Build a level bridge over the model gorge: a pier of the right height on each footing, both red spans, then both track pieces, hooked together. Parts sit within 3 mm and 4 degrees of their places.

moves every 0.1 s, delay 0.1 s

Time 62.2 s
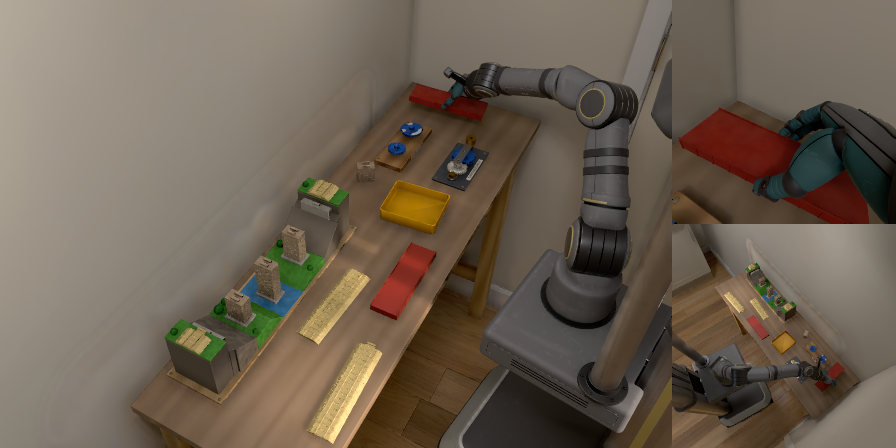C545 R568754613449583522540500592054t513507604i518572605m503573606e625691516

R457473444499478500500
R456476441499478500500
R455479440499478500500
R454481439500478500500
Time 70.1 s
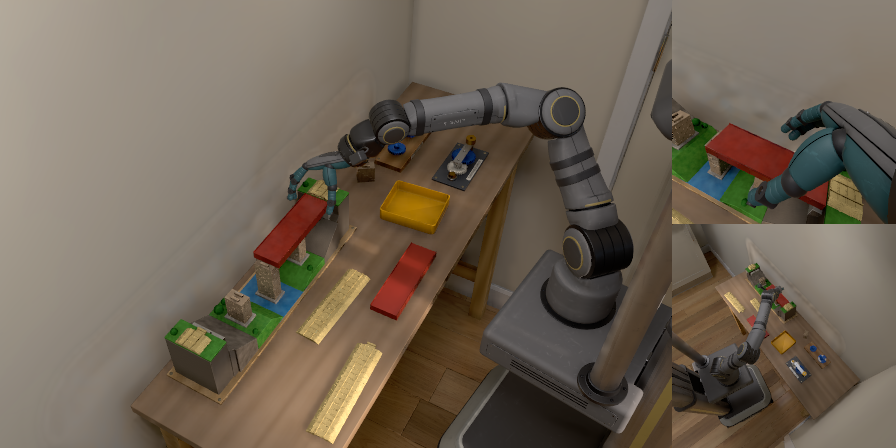C545 R486726490474585454413500550072t513497605i518582605m503582605e600692512

hold
B499501500
B495508500
B486520500
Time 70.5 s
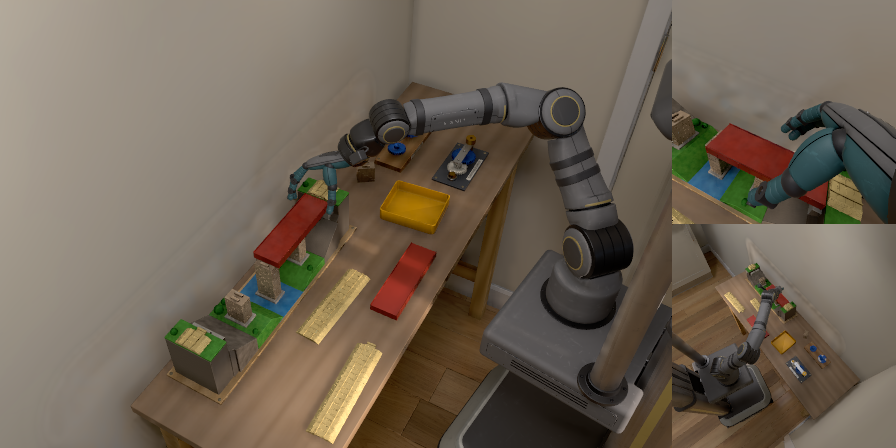C545 R486726490474585454413500550072t513497605i518582605m503582605e600692512

B478533500
B472541500
B471543500
B475538500
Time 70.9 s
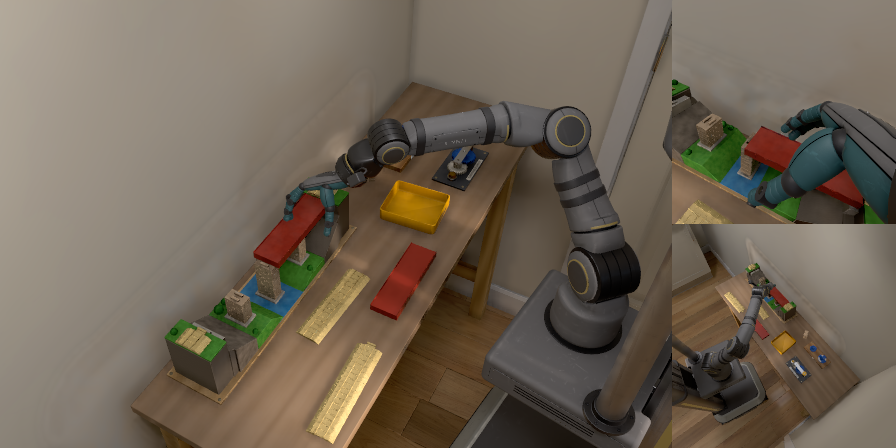C545 R484726473474585454413500550072t513497605i518582605m503582605e598692498

B482527500
B491512500
hold
hold
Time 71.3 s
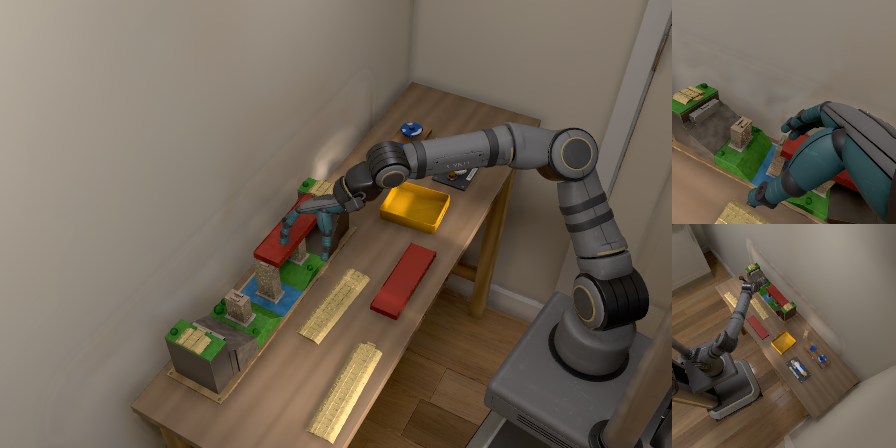C545 R484726461474585455413500550072t513497605i518582605m503582605e598692483

hold
hold
hold
hold
R507503503t500495500i500505500m500505500
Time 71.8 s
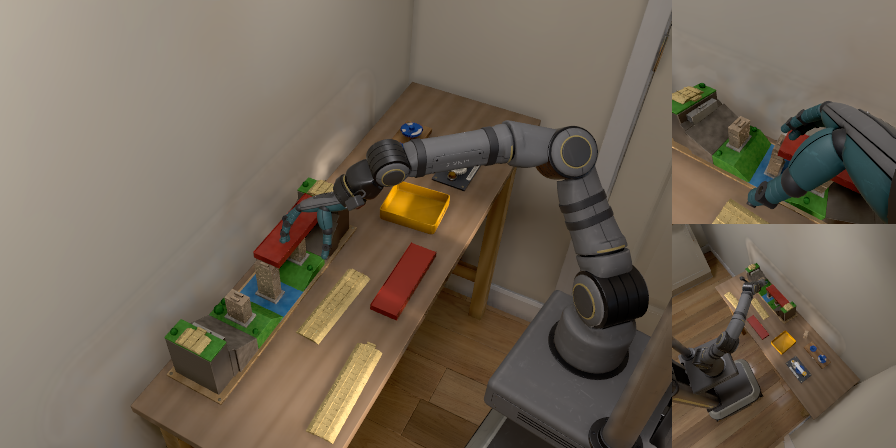C545 R484726462474585454413500550072t513497605i518582605m503582605e598692484

R515508506
R529515511
R540521515m500501500
R550529519
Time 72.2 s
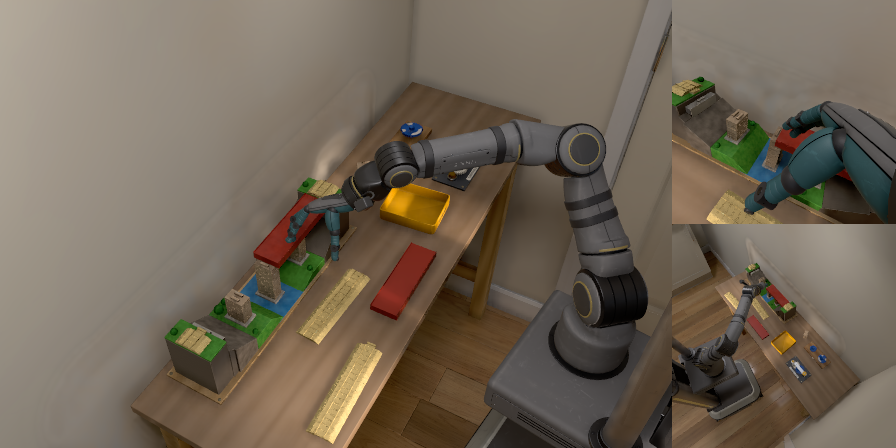C545 R489729464474585454413500550081t512492604i518587605m503586605e601692485

R554534520
R556538521500499500500e554505510
R557540520e553508508
R557542521e552512507
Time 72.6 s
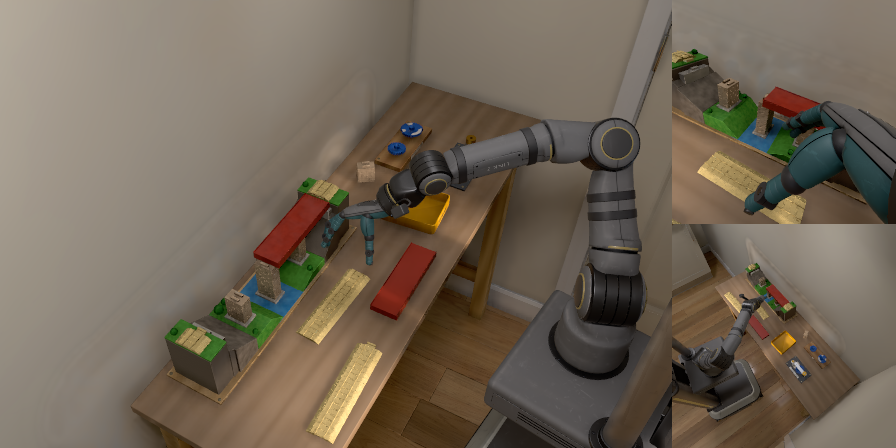C545 R505739470474585455413500550081t512492604i518586605m503586605e617692488

R556542520e551515505
R554541519
R550538518
R540532514500499499500
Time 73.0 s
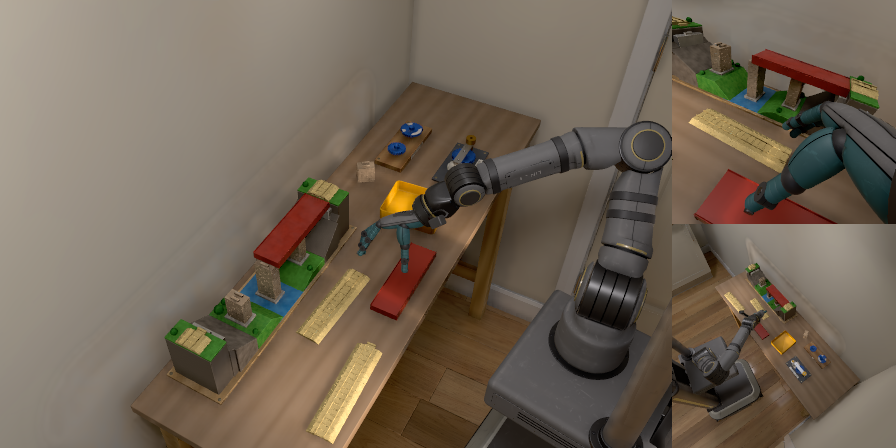C545 R522752476474585454413499549081t512492604i518586605m503586605e633696490

R529525511
R517516506
hold
hold
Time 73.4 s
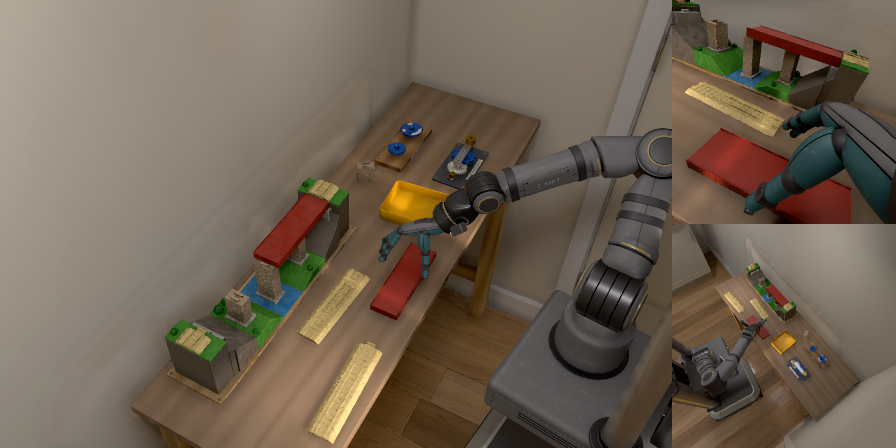C545 R531760479474585454413500549081t512492604i518586605m503586605e643701490

R501501501
hold
hold
R500508501t500504500i500497500m500497500
R500515501t500506500i500495500m500495500
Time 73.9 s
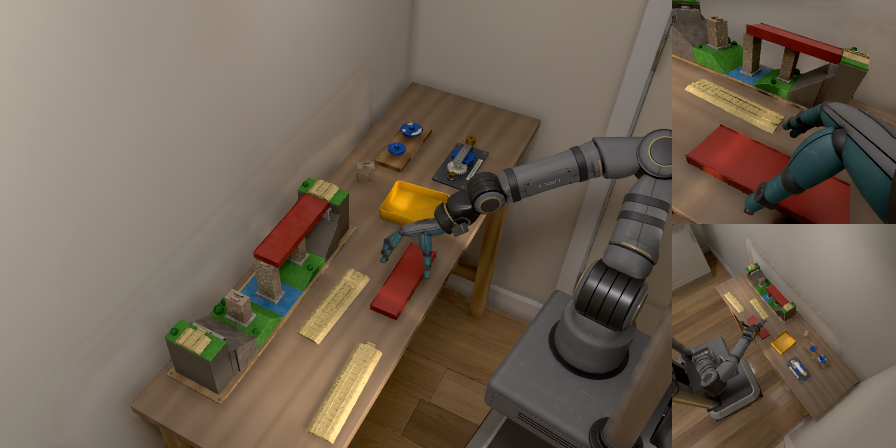C545 R532760479475585454413500549081t512493604i518586605m503586605e644702491

R500522500t500506500i500495500m500495500
R499523500t500505500i500495500m500495500e488490497
R500518500t500506500i500495500m500495500e490490496
Rt500506500i500495500m500495500e493492497
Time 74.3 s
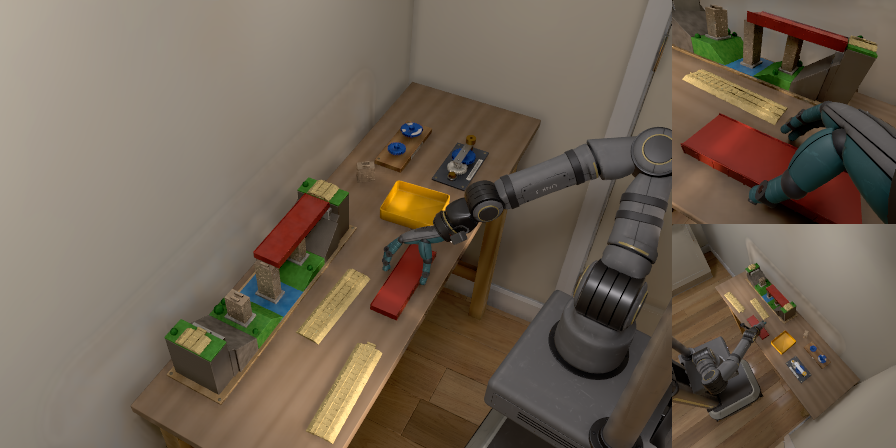C545 R532766479475585454413500549067t513500604i518579605m503580605e642701491

Rt500506500i500495500m500495500
Rt500506500i500495500m500495500
Rt500505500i500495500m500495500
Rt500500501i500501500m500498500
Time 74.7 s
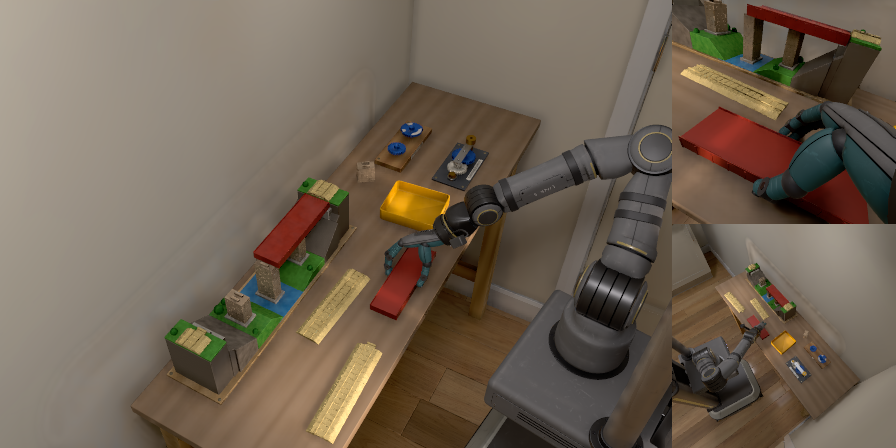C545 R532768479475585454413500549055t513506604i518574605m503574605e640699490

Rt500505500i500497500m500499500
R499499501t500511500i500494500m500498500
R499492501t500515499i500492500m500497500
R499485500t500513499m500496499
R500478500t501513499i499491500m500495499
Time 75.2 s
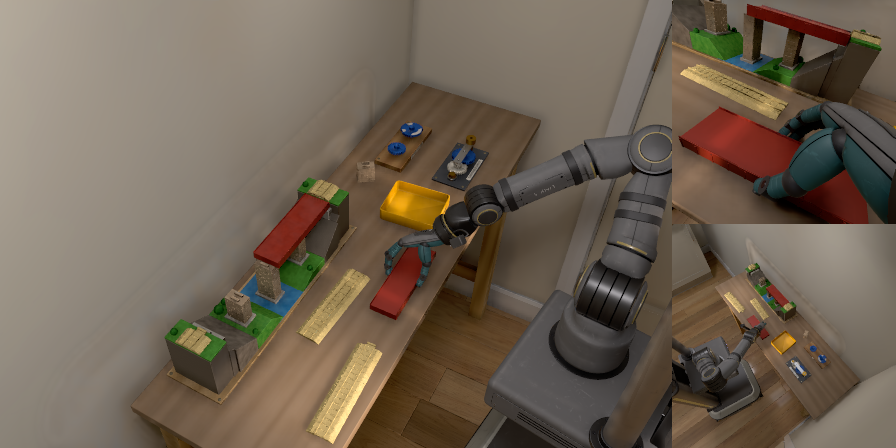C545 R532768480475585454413500549054t512507605i518573605m503574605e640699490

R500476500
R500482501
R500489501
hold
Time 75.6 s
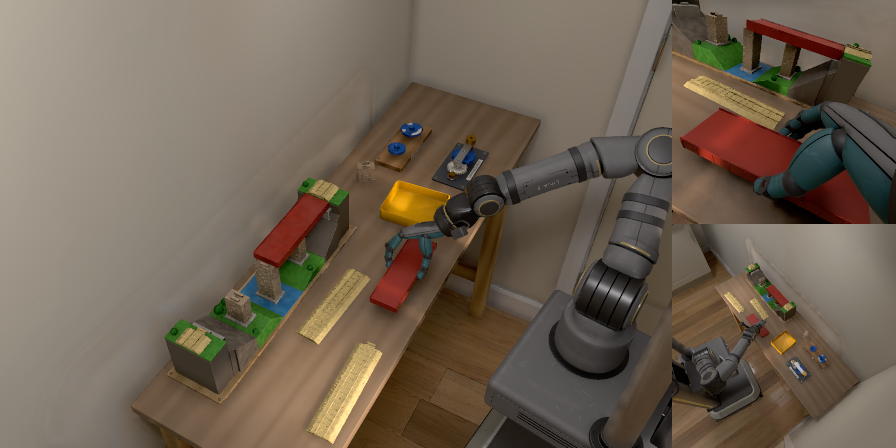C545 R532761480475585454413500549054t512507605i517573605m503574605e643700490

R500498500
hold
hold
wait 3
R499500501
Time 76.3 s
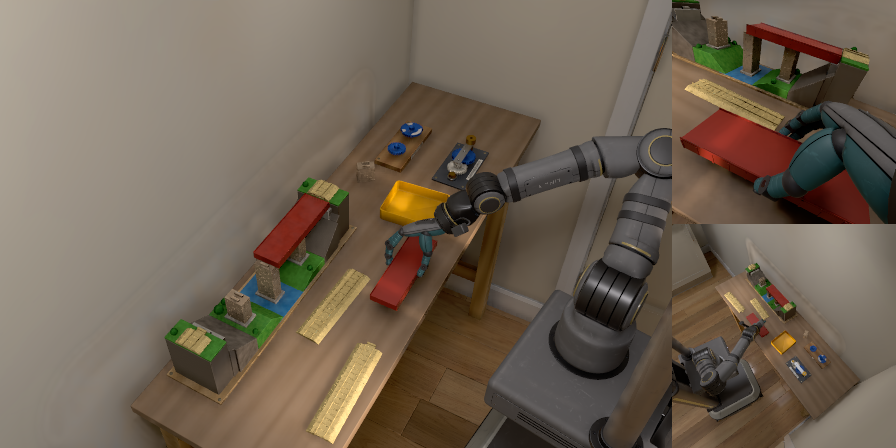C545 R532760479475585454413500549054t513507605i517573605m503574605e643701490

hold
hold
R499500500
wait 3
R492497496
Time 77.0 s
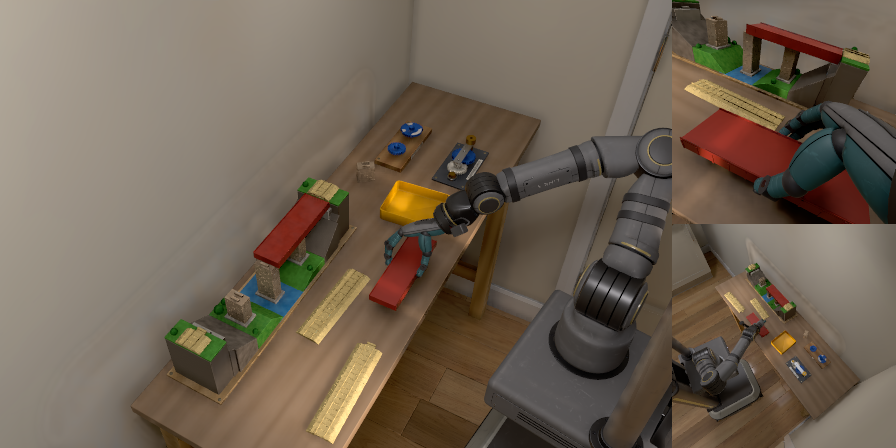C545 R532760479475585454413500549054t513507605i517573605m503574605e643701490

R483493491
R470486482501501500500
R459478475
R450471469
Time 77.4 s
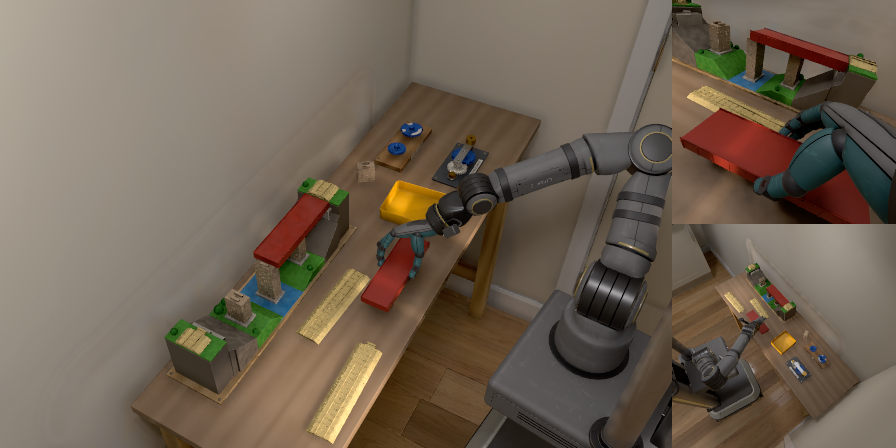C545 R526758476475585455413500549054t513507605i517573605m503574605e639698490

R443466468e445477487
R439464469500500500500e442482486
R436464471
R434465473
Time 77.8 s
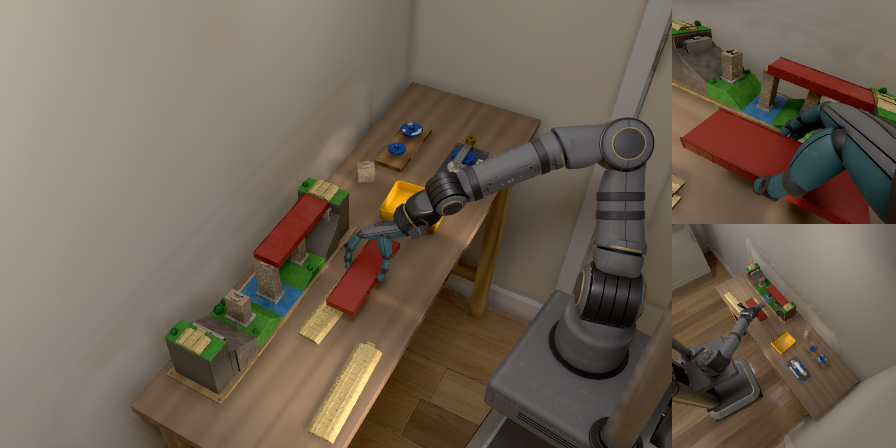C545 R509748467475586455413501549054t513507605i517573605m503574605e622690487

R432467475
R430470476
R429473478501501500500
R428478479
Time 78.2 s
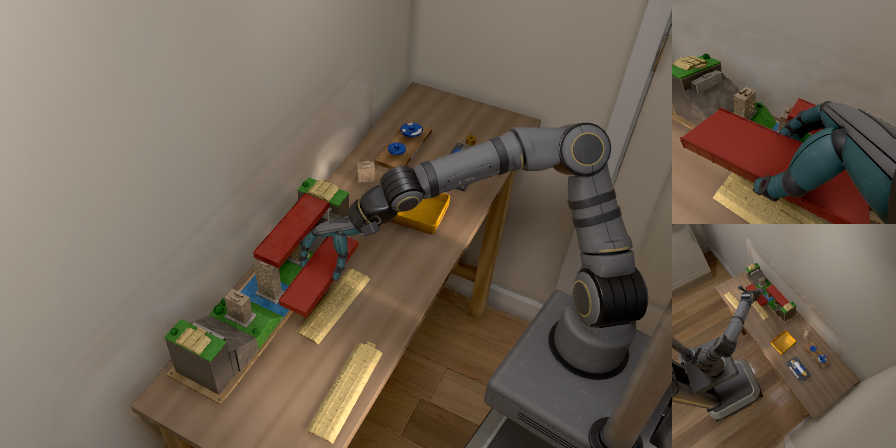C545 R488738459475586455413501549054t513507605i517573605m503574605e603691484

R427482481
R428490483
R431498485
R445508489
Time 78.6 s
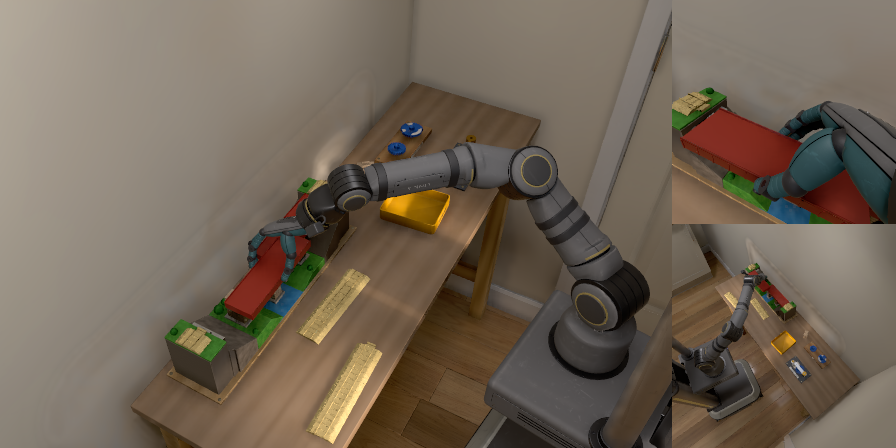C545 R465732453476586455413501549054t513507605i517573605m503574605e581699478

R460514493
R477513498
R489509500
R496504501
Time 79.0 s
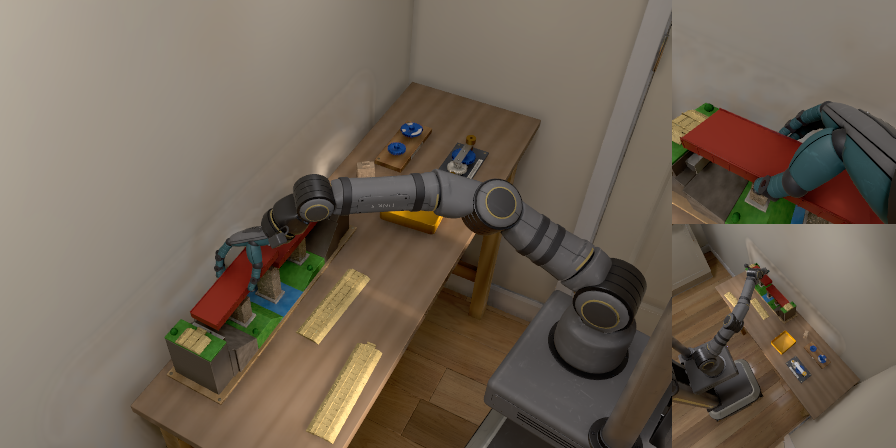C545 R453735451476586456413501550054t513507605i517573605m503574605e566710468

hold
hold
hold
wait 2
R501499501
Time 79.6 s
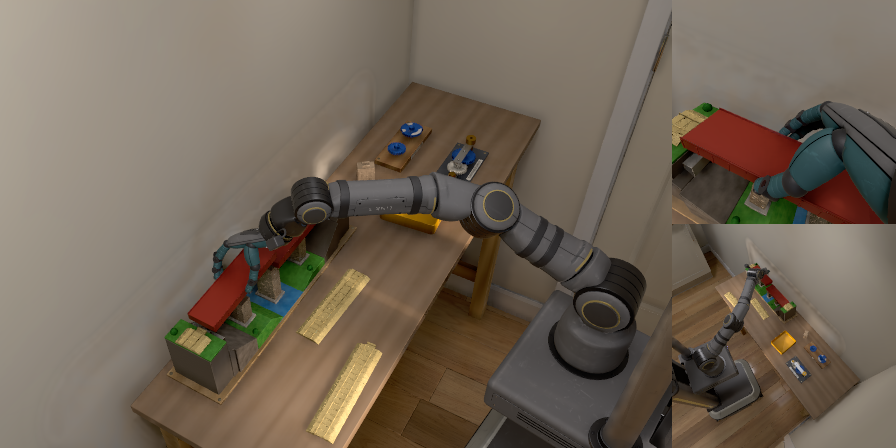C545 R452736451475586456413500550054t513507605i517573605m503574605e565711468

R502499502
hold
hold
R501498501
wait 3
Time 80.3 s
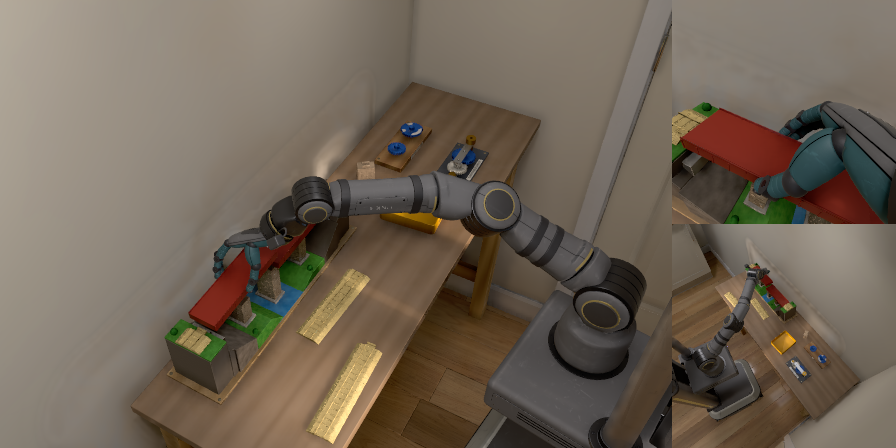C545 R452736451475586456413500550054t513507605i517573605m503574605e565710468

R501503500500500499500
R501506499499499498500
R500509499
R500509500
R500508500
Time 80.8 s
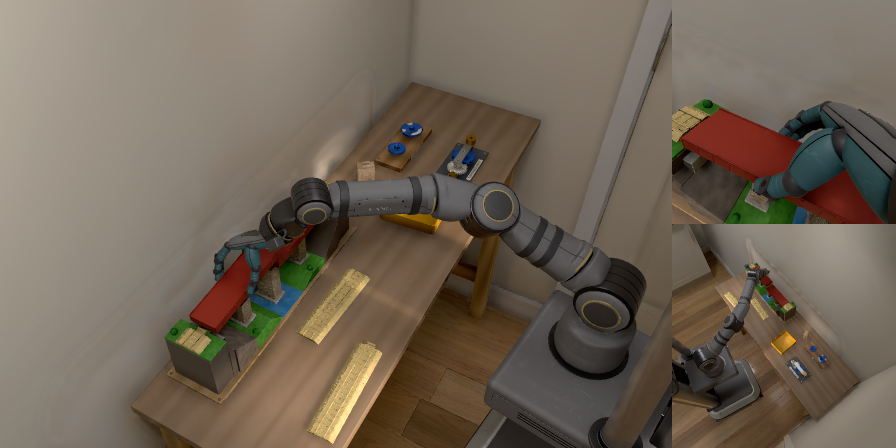C545 R452738451477586455413502549054t513507605i517573605m503574605e565711468

R500507500
R501506500499500501500
R501507501498500501500t500512499i501491500m500496500
R502507501497500502500
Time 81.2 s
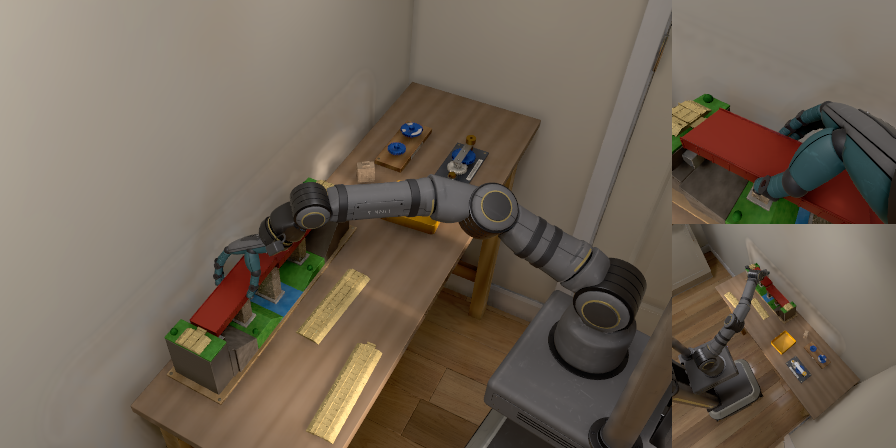C545 R452740450477586455413502549054t513507605i517573605m503574605e565712468

R501506501
R501506501498500501500
R501504501
R501504501499500500500
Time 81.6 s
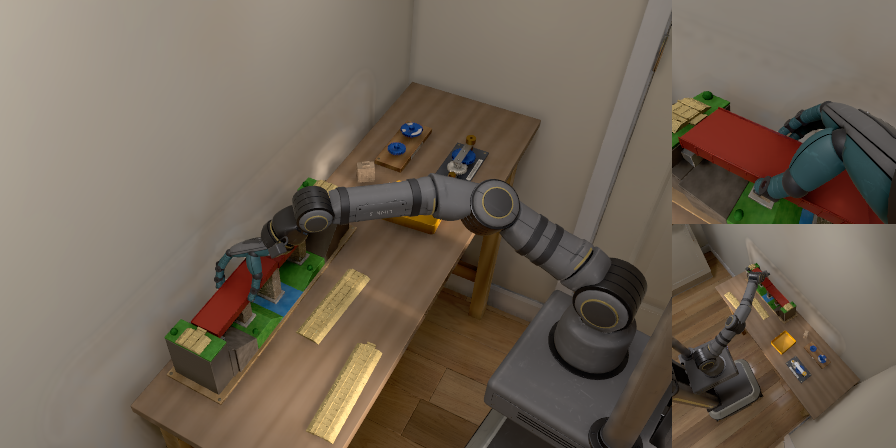C545 R452742450475585453413502549054t512507605i518573605m503574605e566712471

hold
hold
hold
R500499500501500499500
R500496500502500498500
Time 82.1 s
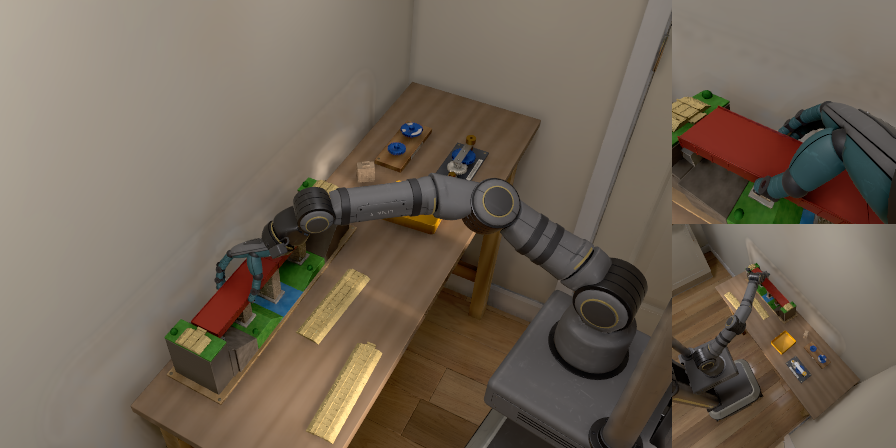C545 R452743451475584452413502549054t512507605i519573605m504574605e566712471

R500493499503500498500
R501491499504500498500
R501490500t502513499i499492500
R501491501
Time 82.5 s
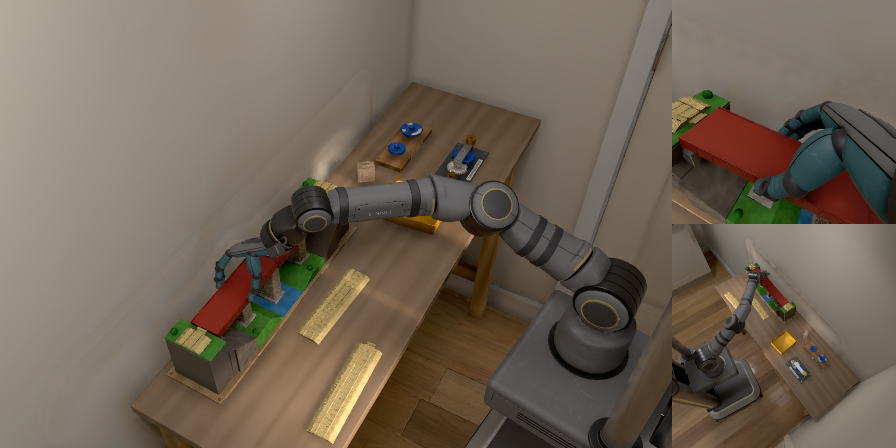C545 R452741450477586454413502549054t512507605i519573605m503574605e565712469

R501491502
R501491502
R501490501
R501489501
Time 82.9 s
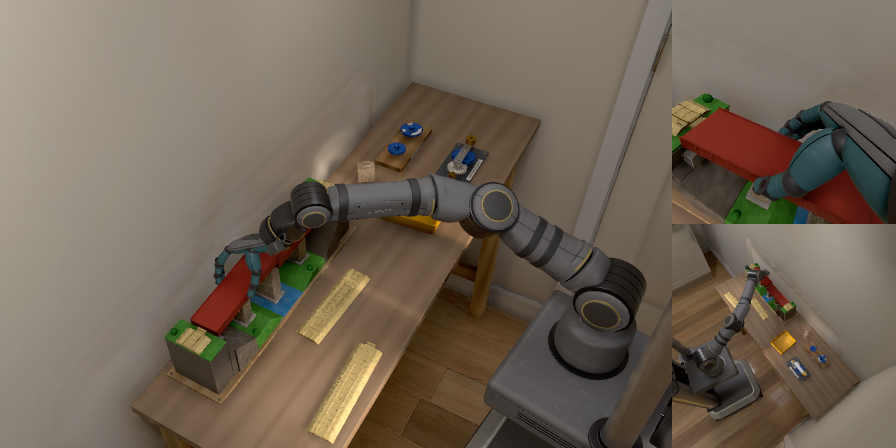C545 R453739451477587456413502549054t513507605i518573605m503574605e565711468

R501491501
hold
hold
hold
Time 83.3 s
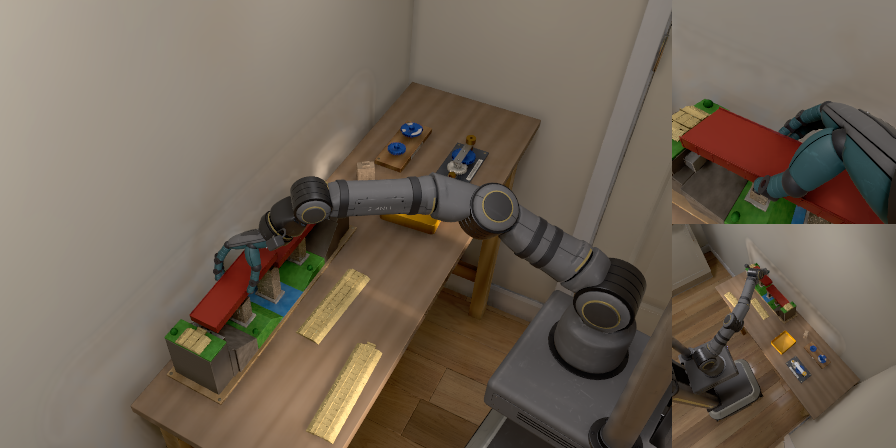C545 R453737451477587456413502549054t513507605i518573605m503574605e565711467

hold
R500501501
R499504501499500501500
R499507501
R500508501
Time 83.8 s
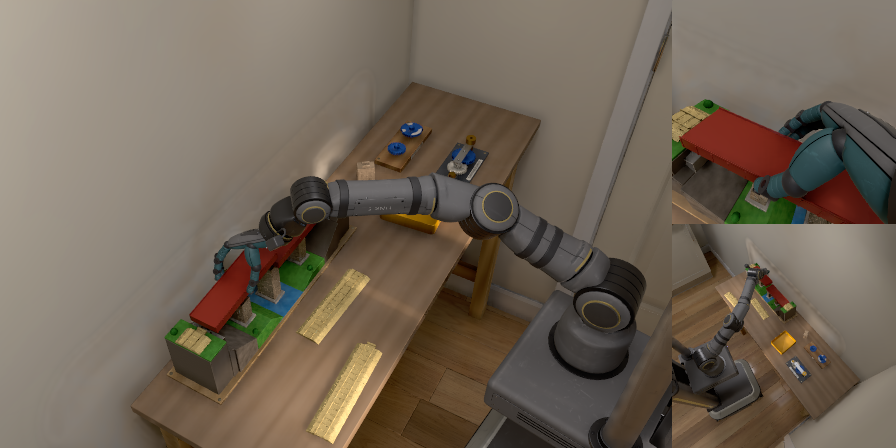C545 R452737451477587456413502549054t513507605i518573605m503574605e564711467

R500508500500500500500
R500507500
R500507500499500500500
R501507501498500501500
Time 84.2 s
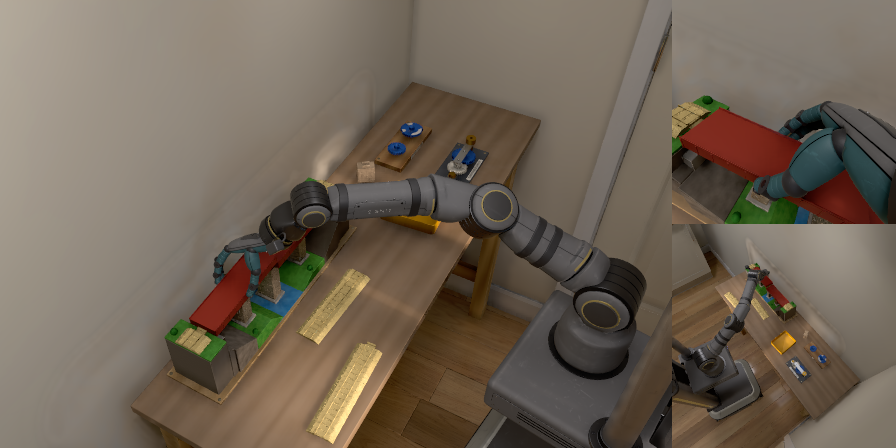C545 R452739450477586455413502549054t513507605i518573605m503574605e565712468

R501507501497500502500
R501506501497500502500
R501506501
R501504501498500501500
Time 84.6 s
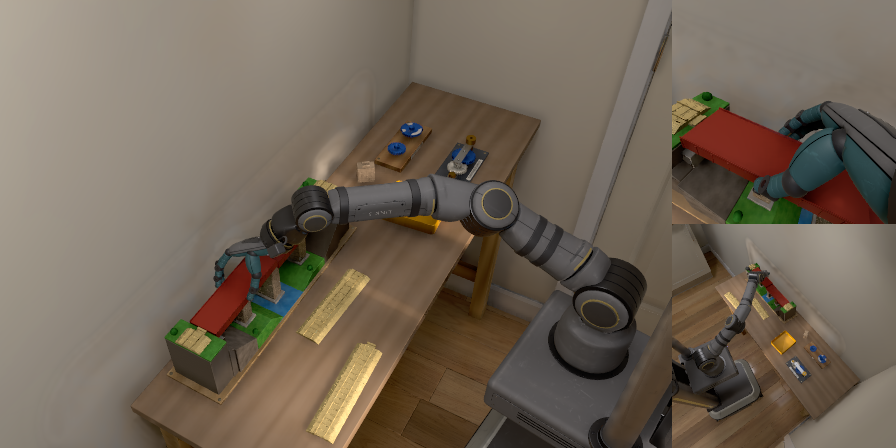C545 R452742450475585453413502549054t513507605i518573605m503574605e565712470

R501503501
hold
hold
hold
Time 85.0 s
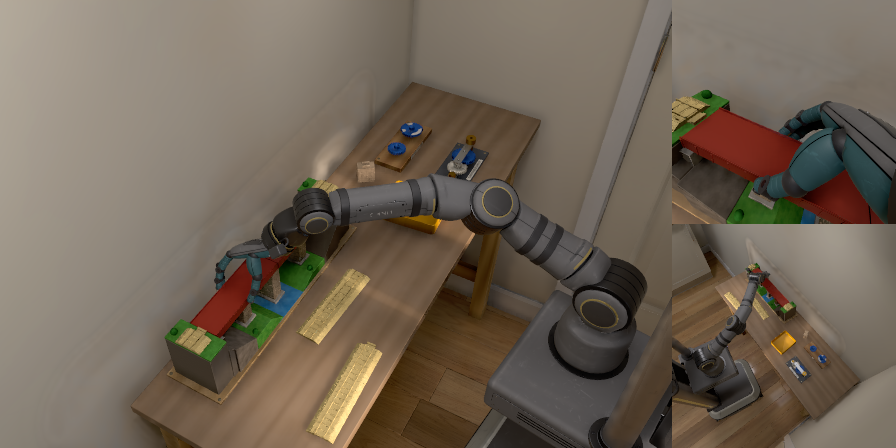C545 R452743451475584452413502549054t513507605i518573605m503574605e566712471

Rt500506500i500496500m500498500
Rt499500500i500500501m500499500
Rt500499500i500501500m500501500
Rt500499500i500501500m500502500
Rt500498500i500502500m500503500
Rt500497500i500503500m500503500
Rt500492500i500507500m500507500
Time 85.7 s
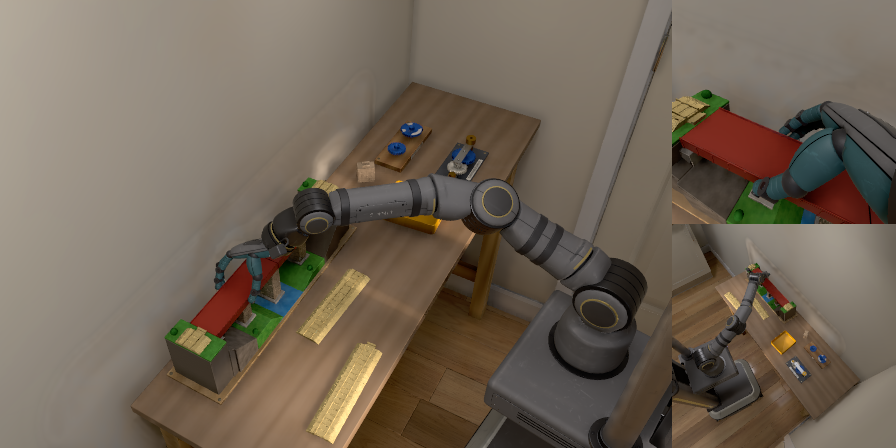C545 R452743451475584452413502549058t513505605i518575606m503576605e566712471

Ri500505500m500505500
hold
hold
R501495501
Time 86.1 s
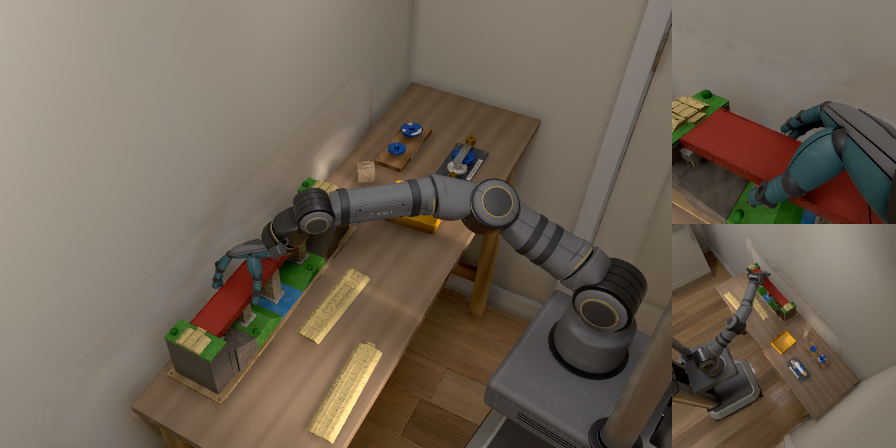C545 R452743451475584452413502549072t513497605i518581606m503582605e566712471

R501486501
R503478500
R506474500
R508478500
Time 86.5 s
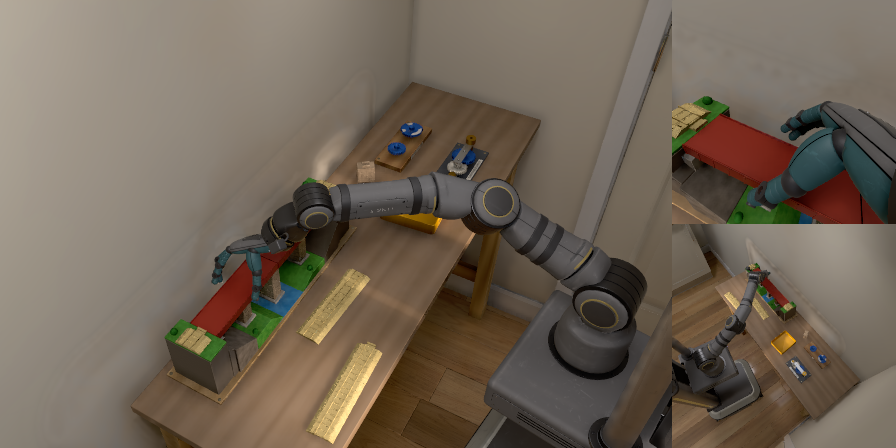C545 R453739451475584452413502549072t513497605i518581606m503582605e566712471

R506485501
hold
hold
hold
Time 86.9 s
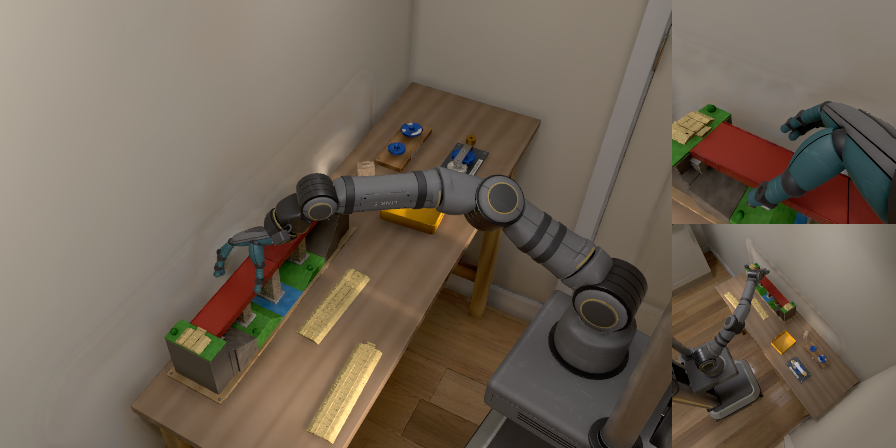C545 R454735451475584452413502549072t513497605i518581606m503582605e567710471

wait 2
Rt500499500i499501500m500495499
Rt500497500i497504499m500477493
Rt500495499i496506498m501460476
Rt500494499i496506498m502464463
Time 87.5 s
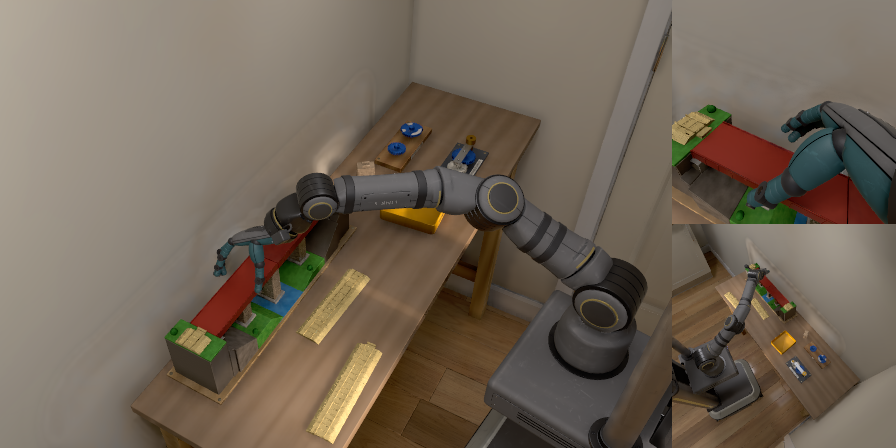C545 R454735451475584452413502549070t513496605i517583606m503573604e567709471

Rm501480469
Rm501494484
Rm501498494
Rm500500496
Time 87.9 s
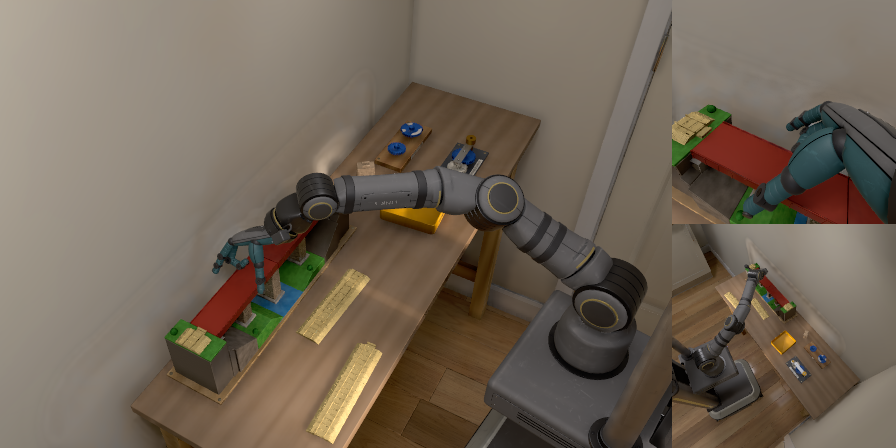C545 R454735451475584452413502549061t513490603i513589604m505537567e567709471

hold
Rm500500498
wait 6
R502495495t500502501i500493502
R504492488t500508501i500487495
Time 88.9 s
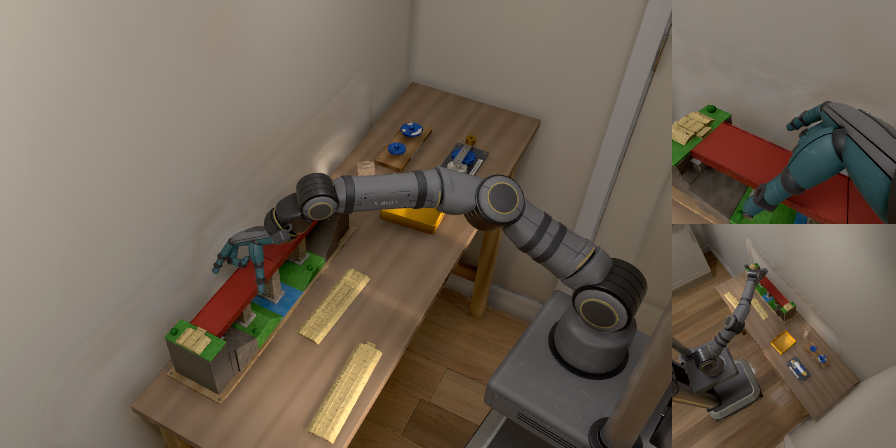C545 R454735451475584452413502549061t513490603i513589604m505536563e567709471

R512495475500499501500t500510498i499484489e511482498
R522502465t500511494i500488487e520474502
R534511459500499502500i501490492
R544518458i501490497
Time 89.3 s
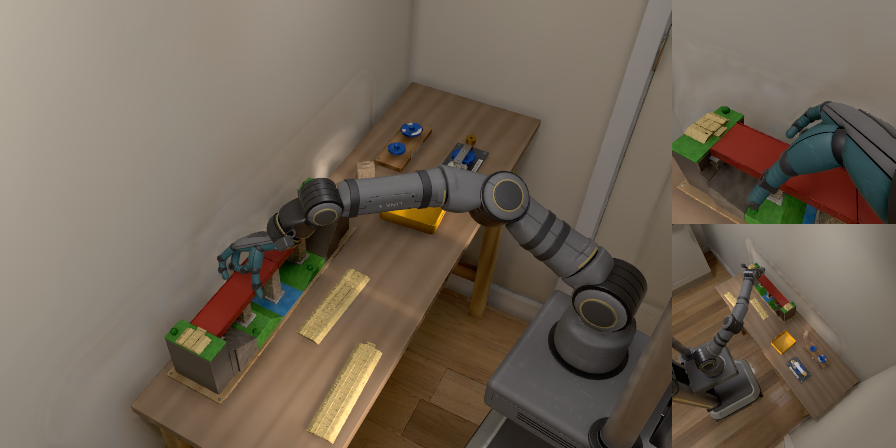C545 R457733444474584452413501549041t512500602i513571595m505536563e569705470

R550524460500499501500t501500490i501490499
R554528462499498501500t500502488i501495500
R556531464t500509491i500496500
R558533467499498501500t501511495i500498500
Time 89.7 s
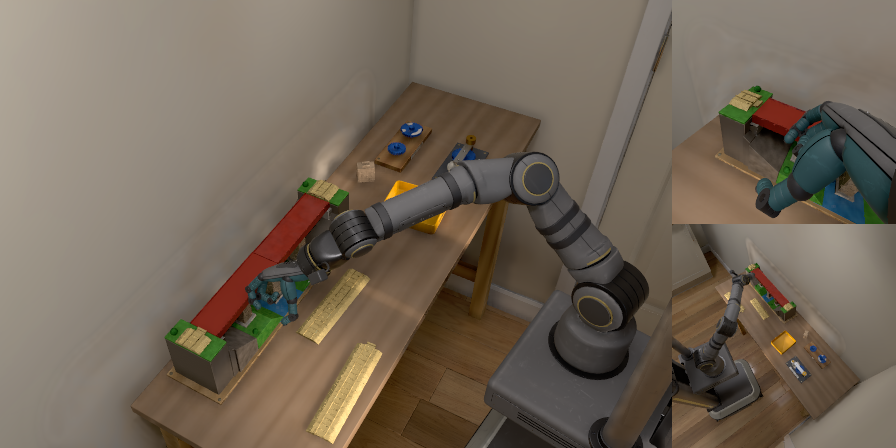C545 R470739431473583452412499548030t513506596i514560592m505536563e580694471

R559535471t501510497
R557537474500498500500t500505499
R551537480
R544535484t500502500
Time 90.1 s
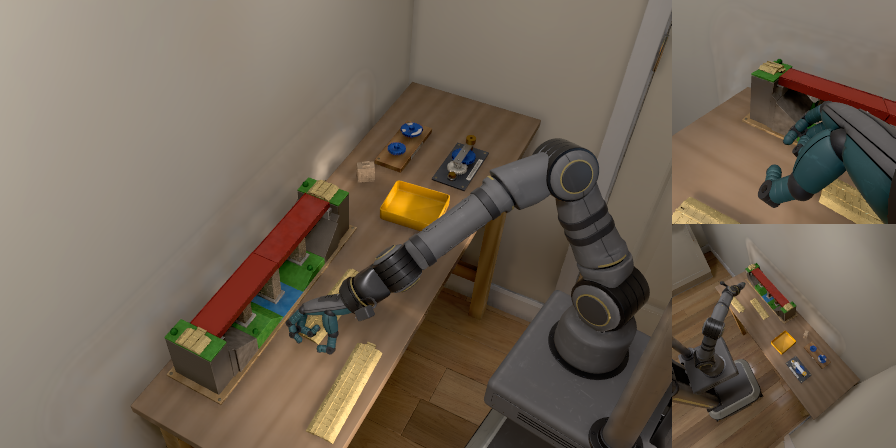C545 R487749421472583451412497547017t514518591i514558592m505536563e592683462

R535533489499499500500t501500500i500499500
R525530493t500502499i500497499m500500499
R516524496t500501500i500500499m500500499
Rt500502500i500501500m500501500
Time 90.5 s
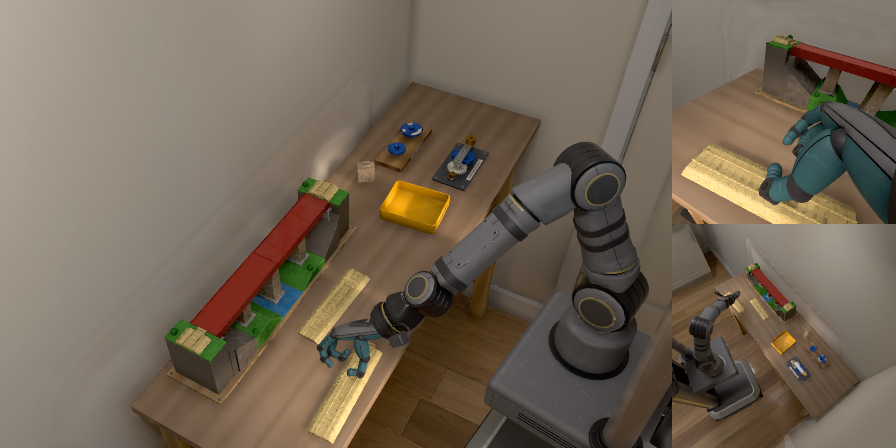C545 R499760417472583451411497545015t514519590i514557591m505536562e597679454

Rm500500501
R501502500
hold
hold
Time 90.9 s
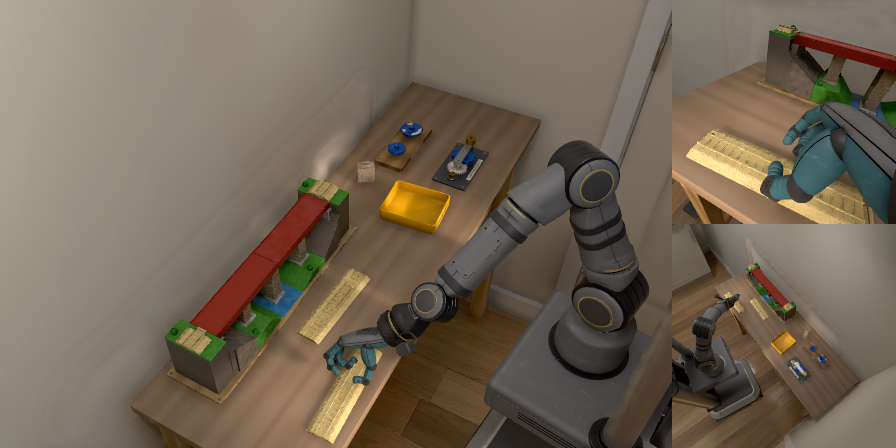C545 R501764416473582450411497545014t514521590i514558591m505537563e595680456

hold
R500504501
R500510501
R500515501
